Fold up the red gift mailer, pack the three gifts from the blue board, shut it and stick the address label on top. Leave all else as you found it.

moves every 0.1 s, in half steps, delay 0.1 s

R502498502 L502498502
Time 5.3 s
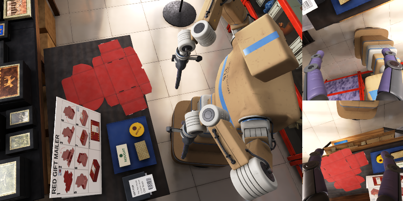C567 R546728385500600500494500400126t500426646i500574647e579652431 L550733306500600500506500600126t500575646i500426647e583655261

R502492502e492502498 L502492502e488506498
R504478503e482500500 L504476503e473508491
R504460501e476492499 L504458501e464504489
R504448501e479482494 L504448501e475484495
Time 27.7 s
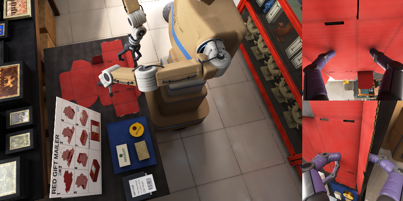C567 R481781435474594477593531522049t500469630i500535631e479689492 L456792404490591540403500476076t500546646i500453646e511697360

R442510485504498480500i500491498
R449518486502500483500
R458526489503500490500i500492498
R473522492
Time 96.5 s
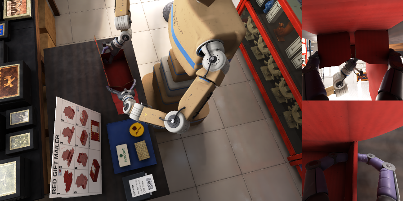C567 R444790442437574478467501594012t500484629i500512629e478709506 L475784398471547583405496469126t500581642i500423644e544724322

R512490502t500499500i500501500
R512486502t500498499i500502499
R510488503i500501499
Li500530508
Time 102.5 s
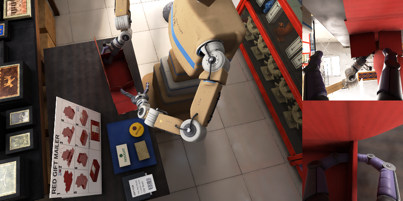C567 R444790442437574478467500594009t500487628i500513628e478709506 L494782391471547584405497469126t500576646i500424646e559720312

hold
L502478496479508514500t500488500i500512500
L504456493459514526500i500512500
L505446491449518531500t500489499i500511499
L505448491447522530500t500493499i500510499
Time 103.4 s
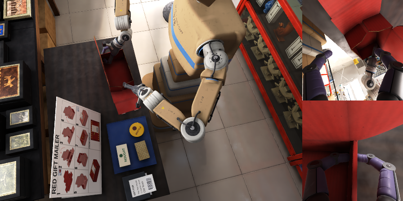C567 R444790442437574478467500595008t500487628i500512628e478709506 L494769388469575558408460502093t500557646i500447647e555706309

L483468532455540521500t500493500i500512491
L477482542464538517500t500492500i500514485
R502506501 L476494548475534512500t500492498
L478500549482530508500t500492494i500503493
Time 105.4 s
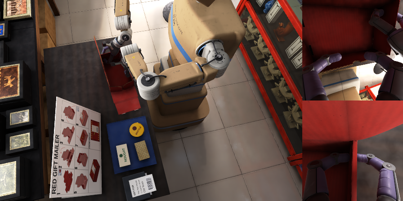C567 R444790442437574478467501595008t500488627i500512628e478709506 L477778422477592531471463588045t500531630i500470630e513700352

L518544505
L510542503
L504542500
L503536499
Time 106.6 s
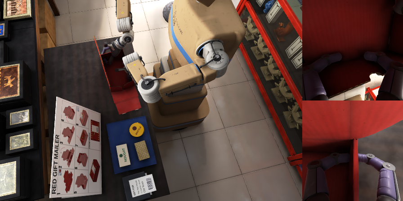C567 R444790442431569478468498595007t500488626i500512629e479711505 L480793422477592531471463588045t500531630i500470630e514710353

R503516504502500501500t500503499i500495499
Rt500501501i500494497 Li500497502
Rt500500502
Ri500495498
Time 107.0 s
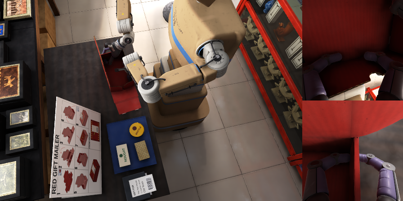C567 R444791442431569480469497595007t500488627i500512629e479712504 L480793422477592531471463588045t500531630i500470630e514710353

Ri500497499
R504512502t500501500i500499500 Li500496502
R504514502t500499499i500501500
Ri500501500
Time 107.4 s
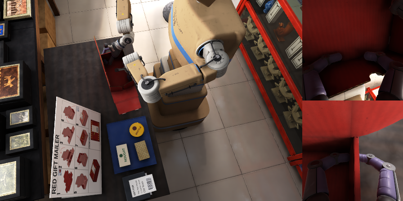C567 R444791442431570480469496595008t500488628i500512629e479712504 L480793422477592531471463588045t500531630i500470630e514710353

R501514503
R501514503 Li500495502
R501514503
R501516503
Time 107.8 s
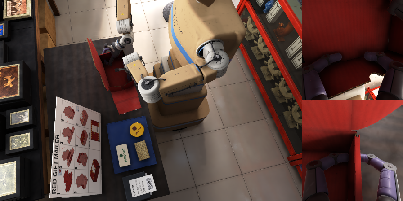C567 R444792442432571480469496595011t500486627i500514629e479712504 L480793422477592531471463588045t500531630i500470631e514710353

hold
hold
R501516503
R501518503 Li500495502
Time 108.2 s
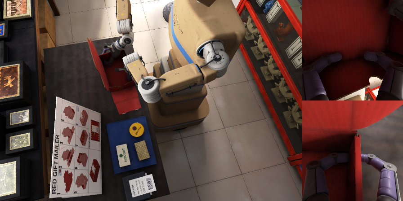C567 R444792442432571481469496595011t500486627i500514629e479712503 L480793422477592531471463588045t500531630i500470631e514710353

hold
R500520504i500498499 Li500494502
hold
R502522505t500501499
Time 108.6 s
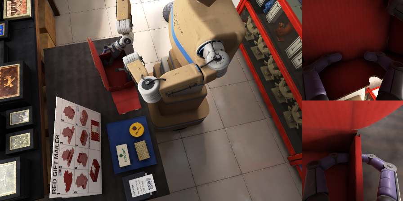C567 R444793442433571481469496595011t500486627i500514629e479712503 L480793422476592531471463588045t500531630i500470631e514710353

hold
R502522505
Ri500497499
hold
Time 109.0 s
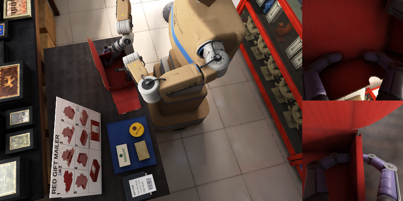C567 R444793441433572481470497596012t500487626i500515629e480713503 L480793422476592531471463588045t500531630i500470631e514710353

Li500493502
Rt500500501i500495499
Rt500502504i500500501 L500494500
R501512510i500501501 L494458499
R501506510t500502503 L487418500500498500500i500494501
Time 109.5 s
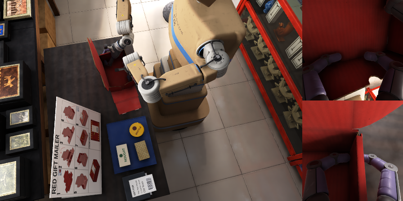C567 R444793441432571481471497596012t500487627i500516629e480713503 L480793422477592531471463588047t500531630i500468631e514710353

R502498505t500499500i500498500 L487392500i500498500
R501484503t500502498i500493497 L494392494499498502500i500502499
R499486515t500505496i500488494 L505414462492498502500i500505499
R495492527t500506496i500488494 L513438425484498500500i500505499
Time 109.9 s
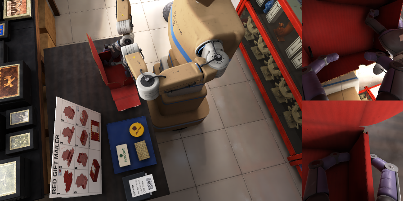C567 R443793442431570480469496595013t500487630i500517631e479712504 L477774422476592531470463588051t500531630i500464632e513698352

R494502524t500506497i500490495 L517462402480498498500i500504499
R499508511t500506497 L518482396482498499500
L519502394485498499500e530486444
Rt500506497i500491496 L520516395487498495500e538494439
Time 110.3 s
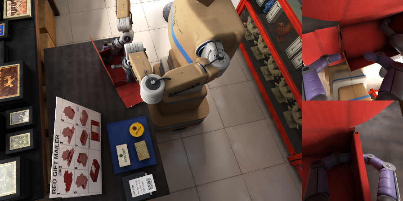C567 R442793446430569480469496595006t500490629i500512629e479711507 L480765404475595520469473591046t500531630i500469631e517689342

Ri500490495 L519526399489500494500
L518536403491500495500
Rt500506497 L515556413492498498500
L513572430
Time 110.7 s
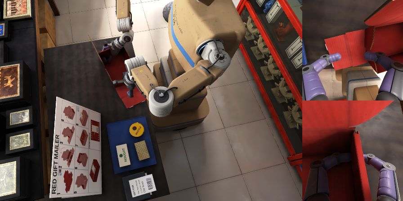C567 R442794446431569480469496595005t500491629i500513629e479710507 L483771382477597512468481593046t500531630i500469631e525690329

L513586443
L509586455498500499500
L506558472
hold
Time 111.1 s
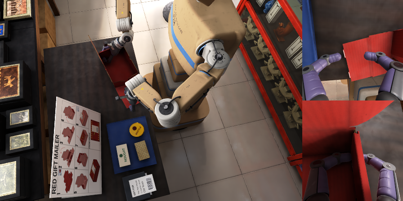C567 R442794446431569480468496595005t500491629i500513629e479710507 L485788369478597510467483593046t500531630i500469631e532700323

hold
hold
L501498503
hold
R502494501t500503499i500494498 L508498507500498500500
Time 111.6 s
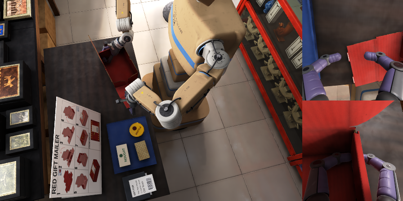C567 R442794446431569480468496595005t500491629i500513629e479710507 L486791367478597510467483593046t500531630i500469631e532701323

R501484503496498503500t500499500i500499500 L517496514500494500500
R500478504495488502500t500498500i500502500 L525496521500490500500
R503482506494474499500t500497500i500503500 L529498522500488500500
R503490506494472499500e493470542 L532498522499488502500
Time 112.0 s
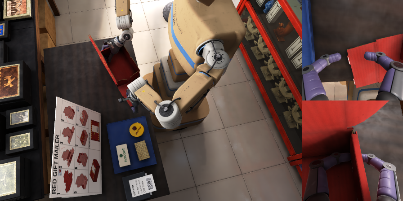C567 R442791447432569475463498593009t500489629i500515630e478707509 L489791370478597509463483591046t500531630i500469631e532702323

R504500502i500500499e499500531 L529498522499488502500
R502508501t500500499e502516517 L524498518500492500500
R500510500e502512501
R502506501i500498498
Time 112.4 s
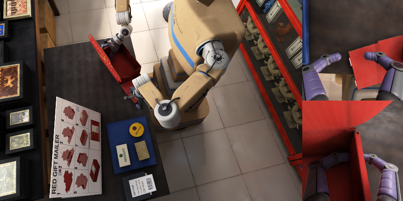C567 R442792447435569467454500589014t500487629i500517630e477705515 L494791374476597507457483588046t500531630i500469631e532703324

R503502499 L502498501500500500500
hold
hold
Rt500501500i500498499
R502492501i500497499
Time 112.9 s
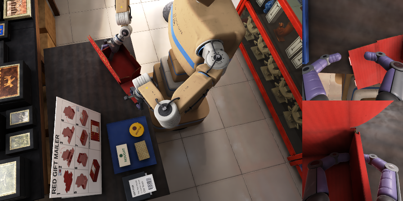C567 R442793447436569467454500589014t500487629i500517630e477706515 L494791374476597508456483588046t500531630i500469631e531704324

R501482503
R499480506499490502500t500502499
R498488508499474502500
R498496508498472499500e502490538
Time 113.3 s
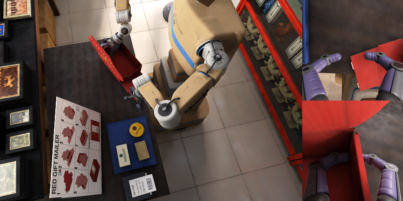C567 R442791447437569464450500587013t500487629i500517630e477704516 L494791374476597508457483588046t500531630i500469631e531704324

R500502504498484499500i500497498e504510530
R501504503
hold
hold
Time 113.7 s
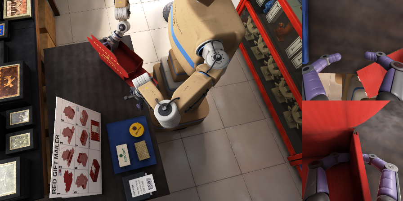C567 R442791448441569457441500581012t500487629i500516630e478703521 L494791374476597507456483588046t500531630i500469631e532704324

hold
Rt500503498i500493497 L486496492500506500500
Rt500508496i500486493 L468494483500512500500
Rt500512493i500480488 L460492478500516500500e498486499
Ri500483490 L461492479500516500500e494484503
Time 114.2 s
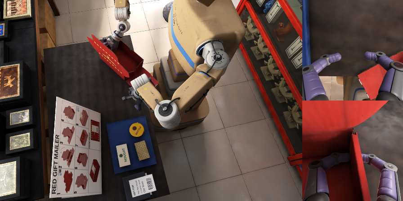C567 R442791448441568457441500581008t500489628i500514629e478703521 L491791372477597508460483590046t500531630i500469631e532703323

R504496502500506500500t500512493i500482490 L462494482500516500500
R504496500501512498500 L460494481500516500500
R505496498502520496500t500512493i500481489 L461494479500516500500
R505496498502524496500 L466492479500514500500
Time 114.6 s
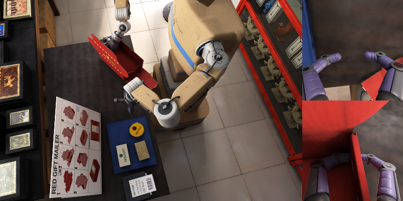C567 R442791448440569460445500583005t500491629i500513629e478704520 L482790368479597511471483594046t500531630i500469631e531700324

R506498497502528496500 L478494486
R505498498501530498500 L493496496501504503500
R508496498500532500500
R508496498500532500500
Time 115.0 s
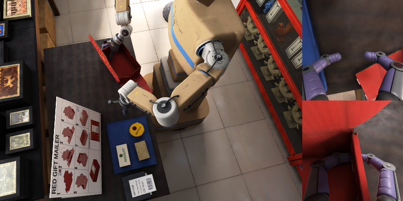C567 R443792448435570472461500592005t500491629i500513630e478708515 L477789365479597513478482596046t500531630i500469631e530700324

R505496498501532503500
R505498498501530503500
R505498498501526503500
R504498500501520503500
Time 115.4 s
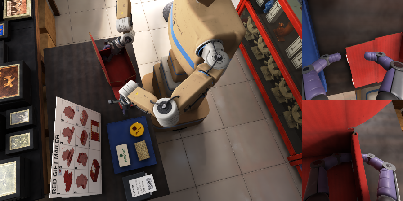C567 R443791447429570487483500598005t500491629i500513630e481717507 L477789365479597513478482596046t500531630i500469631e530700324

R504496500498512504500
R504496500499508502500
hold
hold
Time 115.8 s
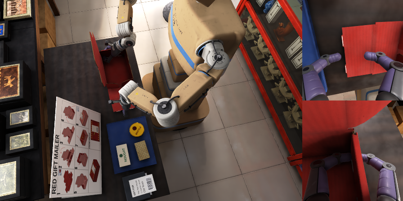C567 R444791447427569495493500600005t500491629i500513630e483722502 L477789365479597513478482596046t500531630i500469631e530700324

hold
hold
hold
hold
hold
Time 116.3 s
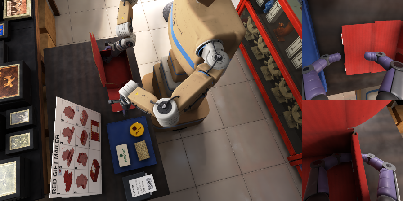C567 R444791447427569495493500600005t500491629i500513630e484722501 L477789365479597513478482596046t500531630i500469631e530700324

R503494504
hold
hold
hold
R502500501 L499508502498498499500
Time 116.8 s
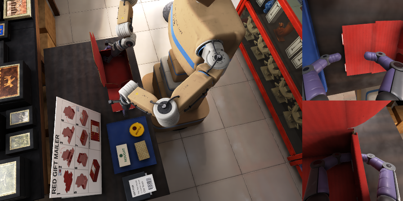C567 R444791447427569495493500600005t500491629i500513630e483722502 L477789365479597513478482596046t500531630i500469631e530700324

R502502501 L496520503
R504502502 L495526502
R504502502 L496524503
L496514507
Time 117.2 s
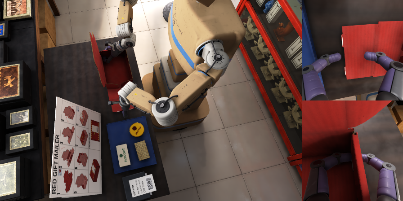C567 R444792447427569495493500600005t500491629i500513630e483722501 L476794365479597512477483596046t500531630i500469631e529702326

L497504514
L497498519
L498496517
R502496501499500502500 L499486511
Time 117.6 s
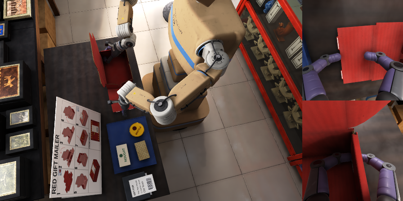C567 R444793447428569496493500600005t500491629i500513630e484722501 L475795367479597512477483596047t500531630i500468630e528703328

L501474507
L500466509496500500500
L499464511492500498500i500504500
L496462516486500497500
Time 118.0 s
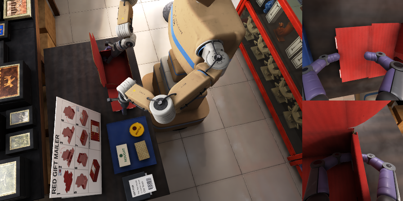C567 R444792447427569495493500600005t500491629i500513630e483722502 L475791368479597510477485596049t500531630i500466631e527701328

L495462522482498495500i500506499
L493464530480498496500
L493468535478498495500i500509498
L492472539481498494500i500510497e455474578
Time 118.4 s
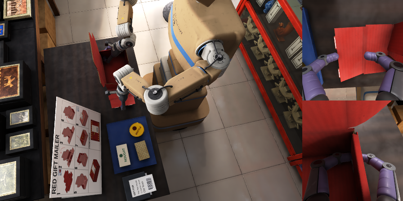C567 R443793448427569496493500600005t500492629i500513630e483722502 L474784372483598498475498597052t500531630i500463632e520696336

L492478541486498497500i500512497e465466572
Re502500501 L492480541496500500500i500512497e478468554
L492484536504502502500i500512497e487474532
R505498498i500480487 L501498507i500511498
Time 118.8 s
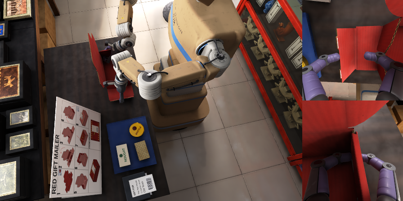C567 R443793448428569496493499600005t500492629i500513630e484722502 L472780379485598490475506597047t500531630i500467630e514689349

L508510477502500501500
L513518459504500500500
L515522460512500502500i500503501
L512524465520502504500i500502502
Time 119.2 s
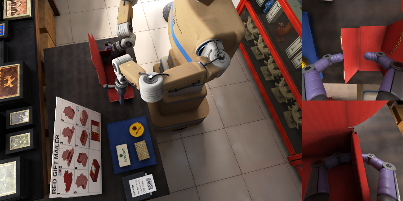C567 R444793448428569496493499600005t500492629i500513630e484723502 L473782374484598492475504597041t500531630i500474628e515689345

L513524468526502507500i500501502e545536425
L514522462529502509500i500501501e558536418
L514524457529502509500i500501501
L511528472524502506500i500497501
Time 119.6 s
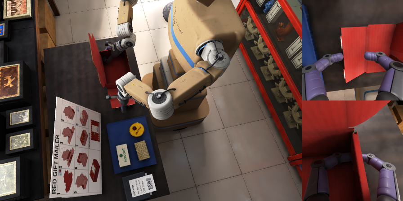C567 R444793447427569495493500600005t500492629i500513630e484723502 L475787367480597510477485596041t500531630i500474630e524694330

L506532489516502504500i500496500
L501520503i500496500
L501506503504500502500
hold
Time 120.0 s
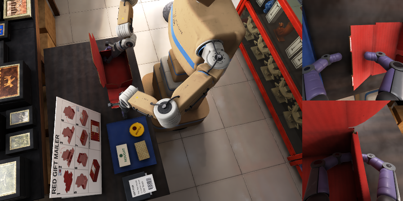C567 R444793447427568495493500600005t500492629i500513630e484723502 L476792365478596520478476594045t500531630i500470631e531699323

hold
hold
hold
R502500501 L495500529503502506500
R502502501 L487500557509502512500
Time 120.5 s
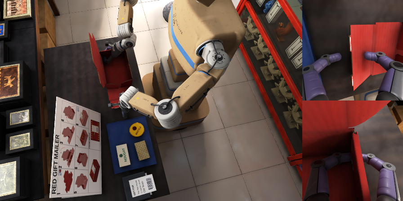C567 R444793447427568495493500600005t500492629i500513630e484723502 L476792365477595520478475594045t500531630i500469631e532699323

R504504502 L486498568513502509500
R503504504 L488490560513502505500
L492476539
L497462523
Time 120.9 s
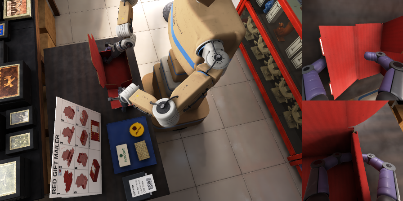C567 R444793447428569495493500600005t500492629i500513630e484723502 L473792377472592528481466592046t500531630i500469631e530702325

L498452517497500501500
L496448520494498499500
L493450530488498498500i500501499
L492452541486500497500
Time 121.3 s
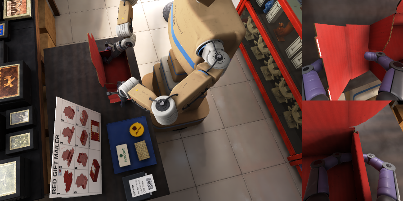C567 R444793447428569495493500600005t500492629i500513630e484722502 L472784381472592527481467592047t500531630i500468631e528698327

L489454553486500497500i500502499
L488462560487498495500i500503499
L486470563484498496500i500504499
L484478567481498494500i500504499
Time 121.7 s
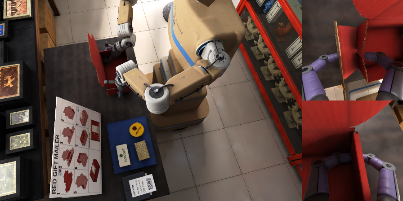C567 R444793447428569495493500600005t500492629i500513630e484722502 L470776390474595518480476595048t500531630i500467631e519691337

L486490563478498495500i500504500
L487500557478498495500i500504500
L491504545478498495500
L493508537481498497500
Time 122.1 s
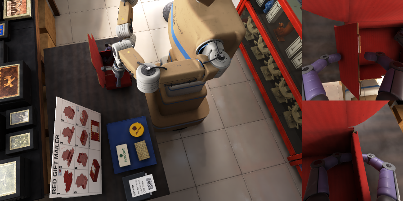C567 R444793447428569496494499600005t500492629i500513630e484723501 L467773401478597504478491597045t500531630i500469630e511688358

L497506523488498498500
Li500501501
hold
hold
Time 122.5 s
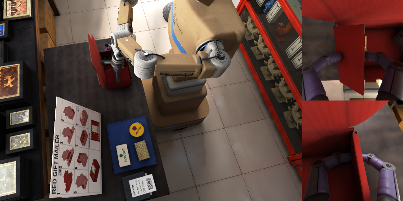C567 R444793447428569496494499600005t500492629i500513630e484723501 L466775406480598494476501597045t500531630i500469630e509688370

L509492475512502507500
L518486450524502511500i500501501
L521486436532502513500
L519486444535504512500
